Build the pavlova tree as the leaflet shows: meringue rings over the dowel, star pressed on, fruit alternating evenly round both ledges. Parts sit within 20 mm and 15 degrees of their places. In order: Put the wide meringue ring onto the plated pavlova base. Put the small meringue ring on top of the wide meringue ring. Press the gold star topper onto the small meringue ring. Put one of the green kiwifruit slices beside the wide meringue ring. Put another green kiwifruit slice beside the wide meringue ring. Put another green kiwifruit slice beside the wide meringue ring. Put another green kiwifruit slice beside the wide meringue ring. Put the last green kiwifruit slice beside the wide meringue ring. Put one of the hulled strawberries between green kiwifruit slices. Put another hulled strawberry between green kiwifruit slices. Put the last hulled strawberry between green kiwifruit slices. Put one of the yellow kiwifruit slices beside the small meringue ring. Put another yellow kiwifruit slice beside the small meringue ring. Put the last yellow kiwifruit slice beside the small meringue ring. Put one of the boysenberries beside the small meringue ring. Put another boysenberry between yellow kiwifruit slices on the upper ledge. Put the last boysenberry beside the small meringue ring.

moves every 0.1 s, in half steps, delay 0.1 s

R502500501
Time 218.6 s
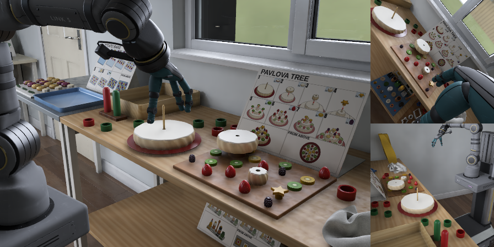C519 R492553420500600500561500580080t513490603i518589604m503590605e406509427

B504501497
B516503490
B531505481
B545507473
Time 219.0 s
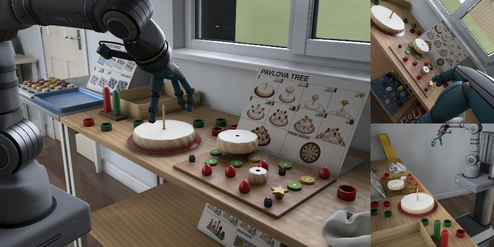C519 R493553421500600500562500578080t513490603i518589604m503590605e407509429

B553508467
B557508464
B556508465
B550507469
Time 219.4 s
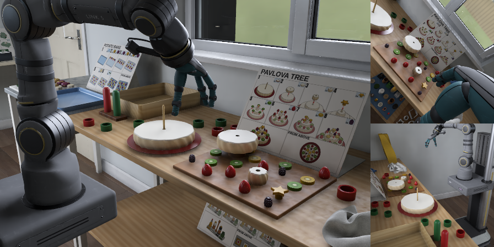C519 R505553432500600500569500572080t513490603i518589604m503590605e419509447

B539506476
B524504484
hold
hold
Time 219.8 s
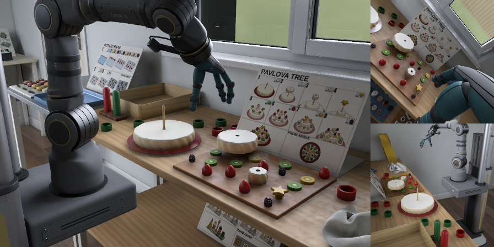C519 R513553439500600500574500567080t513490603i518589604m503590605e430509460

hold
hold
hold
hold
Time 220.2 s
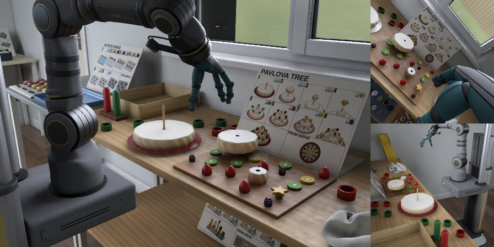C519 R513553438500600500574500567080t513490603i518589604m503590605e430509460

R506498519496512505500t500501500i500499500m500499500
R511498538492524510500t500506501i500494501m500493500
R516506555491536514500t500511501i500489501m500488500
R517514558490540515500t500515501i500486501m500488500
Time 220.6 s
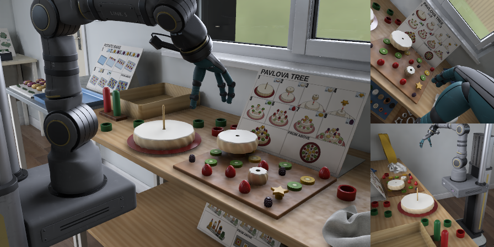C519 R514553441496600498579504561079t513493604i518585605m503586605e428509461

R518522556489542517500t500509500i500492500m500493500
R515524551489540517500t500505500i500498500m500499500
R514526548492540516500i500500499m500498500
R515526546494540517500t500503500i500499500m500499500
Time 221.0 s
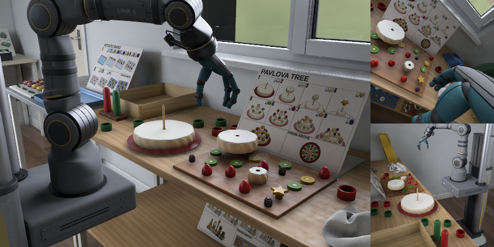C519 R516557450485599494590516540059t513505605i518575606m503577605e426509463

R516526544494542517500t500507500i500496500m500498500
R514524542495542519500t500501500i500498500m500496500
R513524539497542520500t500503500i500496500m500498500
R512524536497542520500t500498500i500499500m500497500
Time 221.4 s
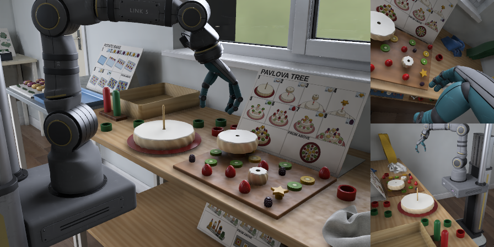C519 R518561458473596496595527516052t513508605i518572605m503574605e428509463

R514524537499542519500i500501500
R512524536499542519500i500501500m500499500
R513524535501540520500
R512524532503540520500
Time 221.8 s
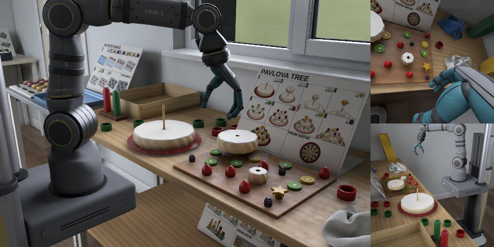C519 R519565464462592503592538492052t513507605i518572605m503572605e434509463

R512524532504540518500
R512524532506542519500
R512524532506542519500
R510524531508542518500
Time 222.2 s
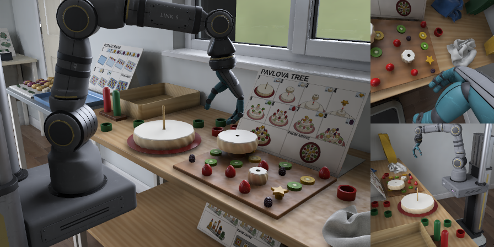C519 R521569470453587516582549472052t513507605i518572605m503572605e441510462

R510524531508540518500
R508522531511540517500
R510524531511540517500
R508522531512542515500
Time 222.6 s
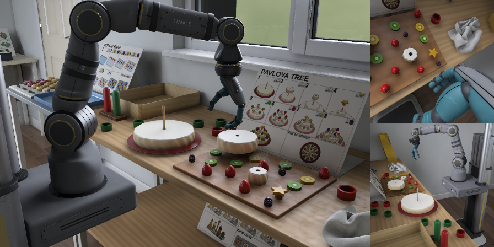C519 R522573476450581532568559457052t513507605i518572605m503572605e448511462

R509524529512542515500
R508522531514542514500
R508524531516540514500
R508524531517540513500
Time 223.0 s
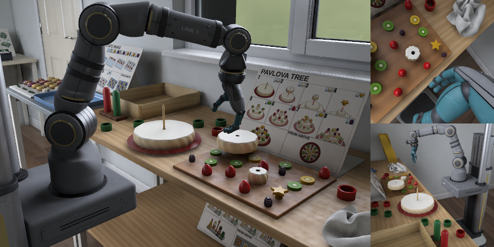C519 R524577482454573550550568446052t513507605i518572605m503572605e453513462

R506524530517540513500
R506524530517542511500
R506524530517542511500
R507524533518542509500
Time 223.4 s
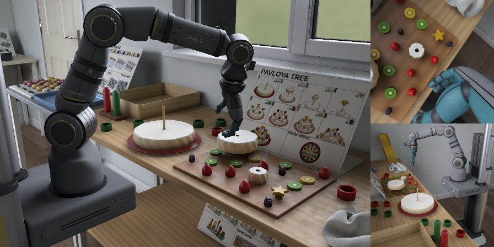C519 R525581488463564567531577444052t513507605i518572605m503572605e455514461

R505524532519540507500
R505524534517540506500
R505524534518542504500
R506526536519542505500
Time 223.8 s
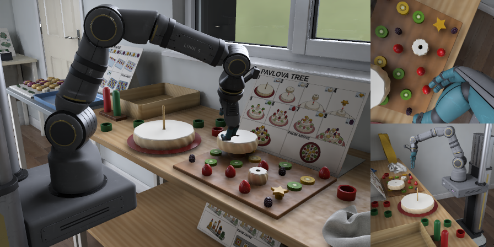C519 R526585494478555581514584447052t513507605i518572605m503572605e455514461

R506526536520542503500
R505528538521540501500
R505528538520540499500
R506530541520542499500
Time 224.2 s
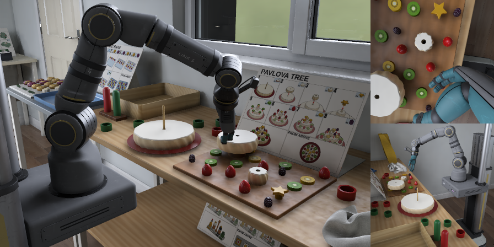C519 R528589501498544590501590456052t513507605i518572605m503572605e454514461

R506530543520542499500
R507530545520542497500
R505532549519542494500
R507534551517540494500e500500500
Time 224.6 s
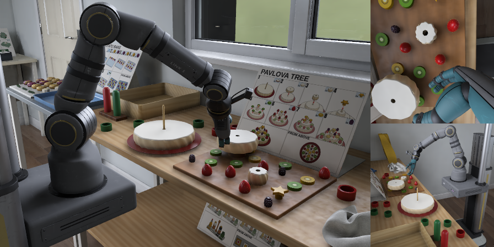C519 R530594508522533592492594468052t513507605i518572605m503572605e453513462

R507534550515538493500
R507532543515534495500
R504522529510522497500
hold
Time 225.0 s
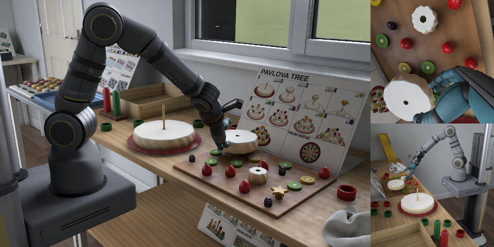C519 R531599516542523588490597479052t513507605i518572605m503572605e453513462

hold
hold
hold
R502516501
R501534503
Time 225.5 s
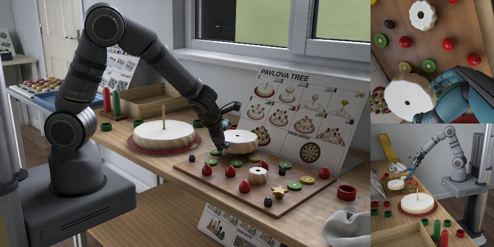C519 R531600517544523587490597480052t513507605i518572605m503572605e454514463

R503550503
R503556503500502500500
R507554509
R512548519
